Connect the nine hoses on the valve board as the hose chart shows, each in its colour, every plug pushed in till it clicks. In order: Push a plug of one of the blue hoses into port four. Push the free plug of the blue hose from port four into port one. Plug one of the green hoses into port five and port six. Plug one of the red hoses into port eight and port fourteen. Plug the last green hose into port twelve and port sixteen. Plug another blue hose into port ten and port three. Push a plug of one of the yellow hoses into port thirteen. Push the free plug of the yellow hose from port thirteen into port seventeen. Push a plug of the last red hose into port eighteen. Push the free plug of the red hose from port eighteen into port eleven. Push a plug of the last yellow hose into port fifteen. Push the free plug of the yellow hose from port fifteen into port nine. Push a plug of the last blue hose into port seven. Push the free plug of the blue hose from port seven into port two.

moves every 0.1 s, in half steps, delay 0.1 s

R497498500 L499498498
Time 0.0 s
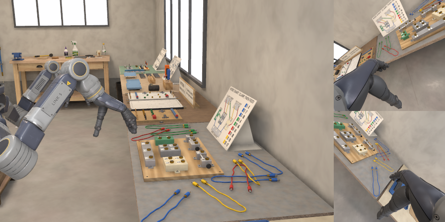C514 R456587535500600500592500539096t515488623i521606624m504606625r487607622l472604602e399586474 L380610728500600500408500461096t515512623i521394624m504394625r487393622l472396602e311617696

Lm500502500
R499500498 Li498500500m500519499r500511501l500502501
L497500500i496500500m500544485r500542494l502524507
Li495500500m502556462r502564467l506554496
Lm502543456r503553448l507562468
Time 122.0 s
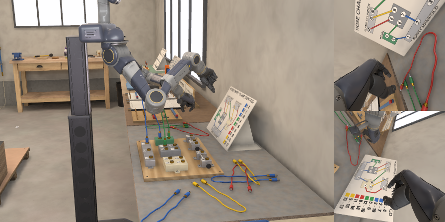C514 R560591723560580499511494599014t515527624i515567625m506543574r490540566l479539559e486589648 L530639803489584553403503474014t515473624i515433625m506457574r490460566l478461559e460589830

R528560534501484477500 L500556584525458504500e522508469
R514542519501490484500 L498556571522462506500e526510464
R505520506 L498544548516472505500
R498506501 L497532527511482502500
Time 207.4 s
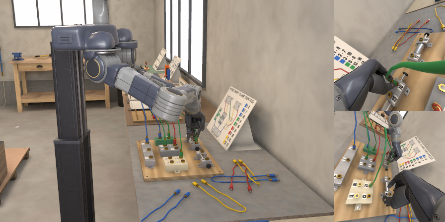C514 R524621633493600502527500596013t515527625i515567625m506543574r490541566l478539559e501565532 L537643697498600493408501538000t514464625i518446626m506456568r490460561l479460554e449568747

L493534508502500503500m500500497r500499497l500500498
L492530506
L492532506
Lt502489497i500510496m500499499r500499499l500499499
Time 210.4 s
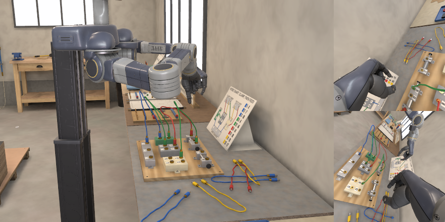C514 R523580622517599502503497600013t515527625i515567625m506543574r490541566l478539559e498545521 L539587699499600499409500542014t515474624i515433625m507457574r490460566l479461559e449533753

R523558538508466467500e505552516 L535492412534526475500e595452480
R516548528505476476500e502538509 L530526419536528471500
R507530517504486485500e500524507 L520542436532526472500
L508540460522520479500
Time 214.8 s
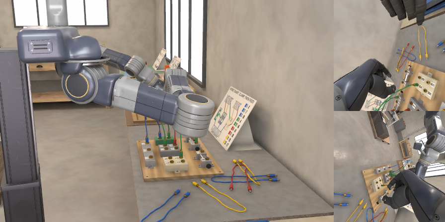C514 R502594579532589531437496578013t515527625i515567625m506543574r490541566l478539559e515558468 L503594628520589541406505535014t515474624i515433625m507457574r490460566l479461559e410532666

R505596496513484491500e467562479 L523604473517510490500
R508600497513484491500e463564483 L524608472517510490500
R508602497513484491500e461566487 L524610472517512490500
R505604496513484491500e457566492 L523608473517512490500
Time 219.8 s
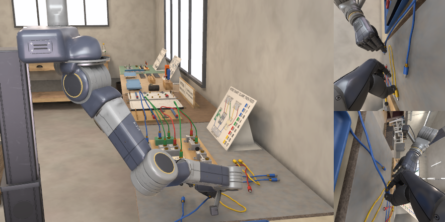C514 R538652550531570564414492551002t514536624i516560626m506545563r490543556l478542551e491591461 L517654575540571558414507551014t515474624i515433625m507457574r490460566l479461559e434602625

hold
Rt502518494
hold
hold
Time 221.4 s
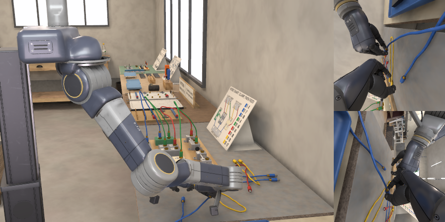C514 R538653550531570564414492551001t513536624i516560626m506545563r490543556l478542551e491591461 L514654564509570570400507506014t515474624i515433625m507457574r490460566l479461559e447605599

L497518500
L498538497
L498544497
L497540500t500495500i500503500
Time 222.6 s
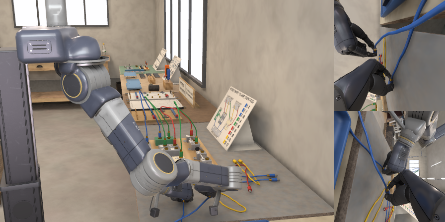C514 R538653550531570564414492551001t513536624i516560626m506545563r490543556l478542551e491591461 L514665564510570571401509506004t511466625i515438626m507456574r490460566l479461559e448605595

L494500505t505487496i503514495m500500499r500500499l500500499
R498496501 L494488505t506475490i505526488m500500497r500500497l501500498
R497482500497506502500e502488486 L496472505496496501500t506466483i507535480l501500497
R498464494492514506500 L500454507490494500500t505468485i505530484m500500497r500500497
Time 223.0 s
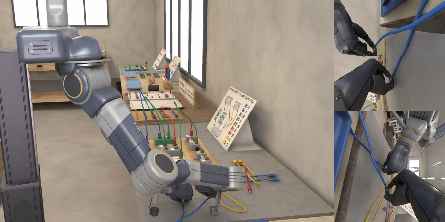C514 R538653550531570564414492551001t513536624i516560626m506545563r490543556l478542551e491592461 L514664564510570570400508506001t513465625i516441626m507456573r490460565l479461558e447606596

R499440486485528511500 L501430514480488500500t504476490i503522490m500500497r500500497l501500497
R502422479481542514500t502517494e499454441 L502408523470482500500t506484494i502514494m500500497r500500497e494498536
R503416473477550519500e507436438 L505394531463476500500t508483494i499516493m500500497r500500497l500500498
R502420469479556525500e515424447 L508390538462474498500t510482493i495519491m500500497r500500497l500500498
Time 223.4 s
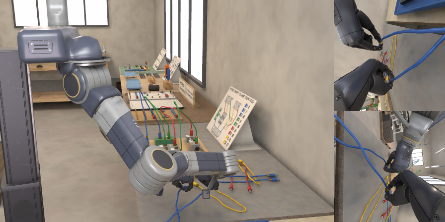C514 R539643548536577552424492565001t513536624i516560626m506545563r490543556l478542551e490585451 L514653566505578562400508498000t509462623i524443625m507456570r491460562l479461555e445606602

R502426472481558529500e522414456 L509390546462476496500t511478491i501525489m500500497l500500498
R500432480484558532500t503519493i503481492 L508392548462476493500t510473488i503527487m500500497r499499498l500499498
R495440494488560534500t504522492i504477491 L508396551462474493500t510470486i504530485m500500497
R489450508492560536500t504526490i504474489 L509396553463474490500t510467484i506532483
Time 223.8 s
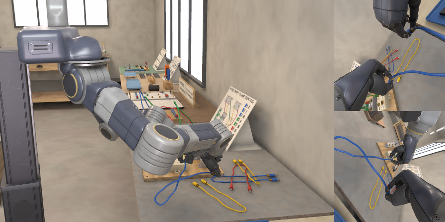C514 R540625539535592519464494593001t512536624i516560626m506545563r490543556l478542551e495566441 L516626575497594533403506475000t511463624i516441625m507456566r491460558l479461553e444605608

R483464525494558536500t506528488i502472487e539434519 L507396554462474486500m500499498r500499499l500499499
R478474538499558536500t510529486i497472485e540440528 L506400555461472484500t510470486i506529486
R475484551503560535500t516531485i502468482e537466537 L506406552464474484500t509477491i504522491m500499498r500499498l500499499
R470492557506560535500t519531485e532490541 L504414546469476485500t508485495i502515495r500499499l500499499
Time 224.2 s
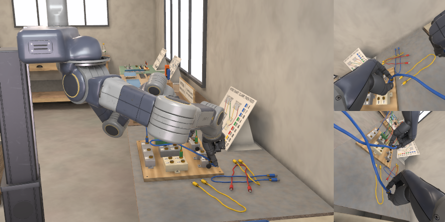C514 R536617543514599504510495599000t503540622i518557625m506545563r490543556l478542551e502551444 L519604585503600504411504454000t511463624i516441625m507455563r490459557l479459552e447602612

R469492560511556532500e526508538 L503434535479484488500
R472492553511550529500t521531485i505469483 L501458522490492493500r500498499
R475492541510536520500 L499478508i503516494m500500501
R483494527505524511500t521525489i503475488 L498492501500498500500
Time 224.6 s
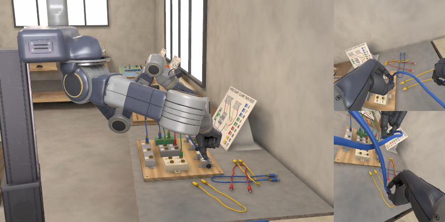C514 R530616556492599509550496586000t503540622i518557625m506545563r490543556l478542551e508552452 L520589592512598488418503443002t515464624i515440626m507455562r490458556l478458551e451599614

R491496514504512505500t522518494i502483493m500501499r500501499l500500499 Lt503484494
Rt520515495i501487494
Rt516518494i501486495
Rt506519493l501500500
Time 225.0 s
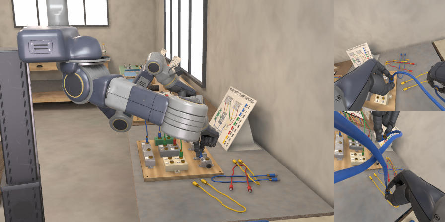C514 R528615560488598513560496580002t516536625i516560626m506546562r490543555l478542550e509555454 L521588593512598488419503442002t514465624i516440626m507455562r490457555l478458551e452598614

Rt498517494m500499501r500500501
hold
Rt495516495i503483494l500500501
L494500499t502484494
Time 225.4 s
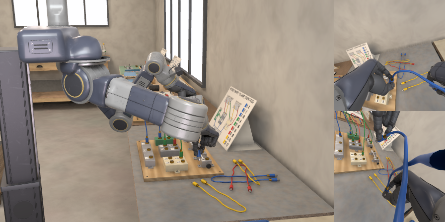C514 R528615559488598513559496580001t521537624i515561626m506545562r490543556l478542550e509555454 L521588593512598488418503442002t514465624i516440626m507455563r490457555l478458551e452598614

hold
hold
hold
Rt499517493i503482493
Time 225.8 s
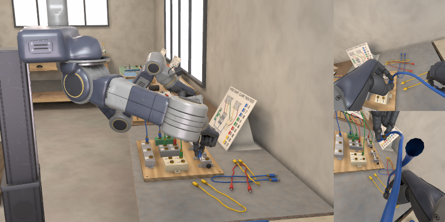C514 R528615559488598513559496580001t517536625i515561626m506545563r490543556l478542551e509555454 L520588592512598488418503442002t513465624i516441626m507455563r490457555l478458551e452598614

B499501504
B497505516
B495510532
B492514546
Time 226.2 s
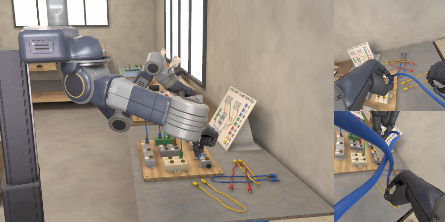C514 R527615562488598513558496582002t515535625i516559625m506545563r490543556l478542551e509555456 L519589594512599488420503441002t512464624i516441625m507455563r490457555l478458551e450598616

B490517557
B489519564
Rt500519493i503484494 L496498501499500498500 B488520568
B488519568
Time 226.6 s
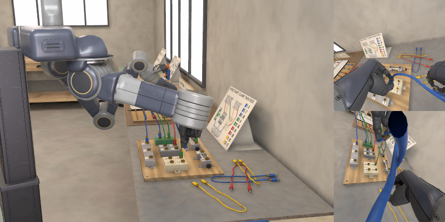C514 R514615587486598511543496590002t515535625i516559625m506545563r490543556l478542551e515555480 L500588618514598490431503428002t512464624i516441625m507455563r490457555l478458551e429598626

B489518563
B491516555
B492513544
Rt505517494 B495508530
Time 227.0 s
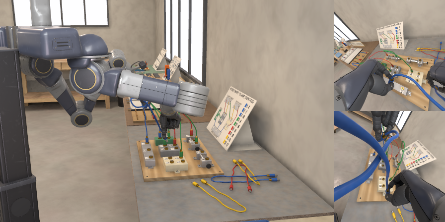C514 R494615612485598508525496597001t510536624i516560626m506545563r490543556l478542551e516555507 L475588640517598493446503416002t512464624i516441625m507455563r490457555l478458551e403598634

B498504514
hold
hold
Rt507517494
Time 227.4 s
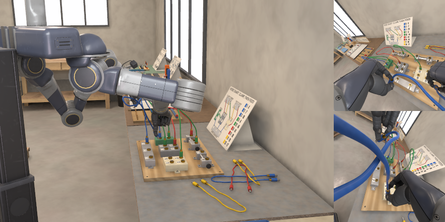C514 R487615619484599507519497598001t510536624i517560626m506545563r490543556l478542551e515555515 L466588646517598494451503413002t512464624i516441625m507455563r490457555l478458551e396598635

hold
hold
hold
hold
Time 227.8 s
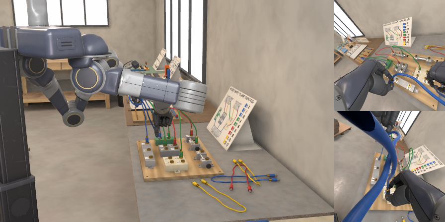C514 R488615618484598507520496598001t511536624i517560626m506545563r490543556l478542551e515555514 L467588645517598494451503413002t512464624i516441625m507455563r490457555l478458551e396598635

hold
hold
hold
R497496500 L496500501
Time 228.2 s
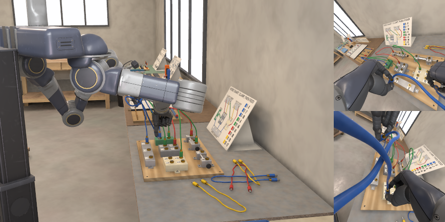C514 R488615618484598507520496598001t511536624i517560626m506545563r490543556l478542551e515555515 L467588645517598494451503413002t512464624i516441625m507455563r490457555l478458551e396598635

R497480500500502500500 L494510505497496492500
R498458501501504502500 L492524513492490486500
R501430504499514506500 L487546527487480475500
R504406509499524508500e507456512 L486566538483472463500
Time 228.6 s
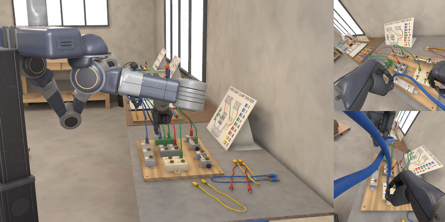C514 R488612618484598507521496598001t511536624i517560626m506545563r490543556l478542551e516553514 L467590646521598492453503412002t512464624i516441625m507455563r490457555l478458551e392601633

R510394520499534513500e509444518 L482582546482468456500t504482494i502518493
R516396528501544519500 L479590550486468453500
R521418539504552522500 L482588546488468454500t505479492i504521491
R529446546507558522500t507521492i503480492e502478543 L484580539492470459500t505475490i504524489
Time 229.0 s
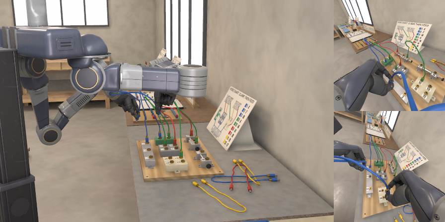C514 R490589623476596513545500589001t511536624i517560626m506545563r490543556l478542551e517543518 L465608656553584488476501403002t512465624i516441625m507455563r490457555l478458551e373614612

R532490551510560520500t506520493i502482493 L488560528495478469500t506472488i504527487
R532530551511560519500t506518494i501484494 L491538519497486482500t508470487i500529485
R526568545511554519500t506519493i501482493 L495518511498494491500t511473488i500527486
R520594537511548515500t507520493e489572535 L498506501500498497500t513480493i502520492m500500499
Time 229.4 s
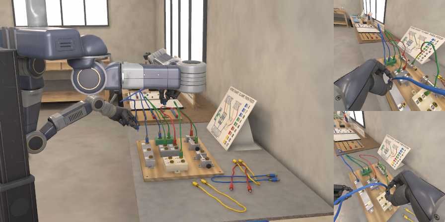C514 R496584633471591529576504565001t512536624i517560626m506545563r490543556l478542551e517543527 L463620663571570494492500400000t508462623i519442625m507455563r490457555l478458551e365615595

R513610525510542510500t507523491i504479491e484574529 Lt513485496i501514495
R507616517510534507500t508526489i505476489e478580521 L498498497
R503618510509526506500t508530487i505473487e475582513 Li495516493
R502618506507518502500t508533485i505470486e471576511 Li500516494m500500501
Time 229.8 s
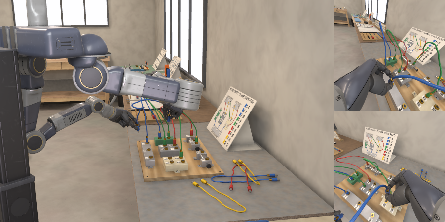C514 R501608642475585547594509533001t512536624i516559625m506545563r490543556l478542551e514560534 L463622663573568495494500400001t511464624i518441626m507455562r490457555l478458551e365615594

R501614504503510500500t509536482i507468483e472566508
R501604502501506502500i506467483e473554507 Lt503482494i503514495
R500578500t510534483e479538505
R497548500 Lt501483494
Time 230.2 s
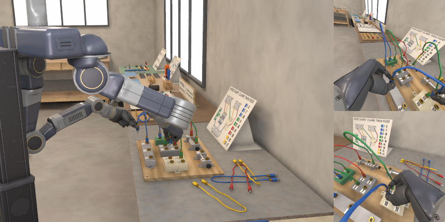C514 R502633644478583552596510525000t511537624i516559626m506545563r490543556l478542551e508574536 L463622664573568495494500400002t517465625i516441625m507455562r490457555l478458551e365615594

R498522497t510532485i506470485 Li502516494
Rt509524490i504477490m500501499r500500499l500500499
R499498498t508517494i503484494
Rt507517494i503484494
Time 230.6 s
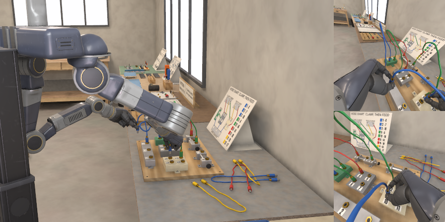C514 R502640644478583552596510524000t511537624i516560626m506545563r490543556l478542551e506578536 L463622664573568495494500400002t516465625i517441626m507455563r490457555l478458551e365615594

Rl501500500 Lt501483494
R499498498t504517494m500500501
hold
R499496498
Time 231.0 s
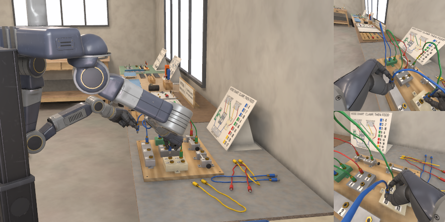C514 R502640644478583552596510524002t514536624i516560626m506546562r490543555l478542550e506578536 L463622664573568495494500400002t514465625i516441626m507455563r490457555l478458551e365615594

hold
hold
hold
hold
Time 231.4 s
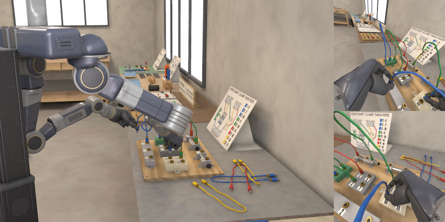C514 R502640644478583552596510524002t513536624i516560626m506546563r490543555l478542550e506578536 L463622663573568495494500400002t513464624i516441626m507455563r490457555l478458551e365615594

hold
R498506497504500495500t504515495i502485495l500500501
R498512497506500491500t503514496i501486496
R498514497506500491500t503513496i501487496
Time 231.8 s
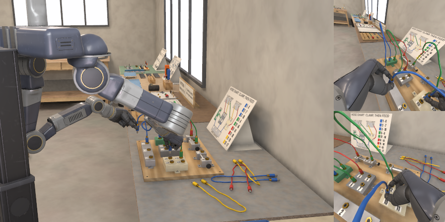C514 R503640644479582553597509524002t513536624i516560626m506546563r490543555l478542550e505579536 L463622664573568495494500400002t513464624i516441626m507455563r490457555l478458551e365615594

R498514497506500491500t503512496i501488496
R498512497
R498512497i502489496
R499512498
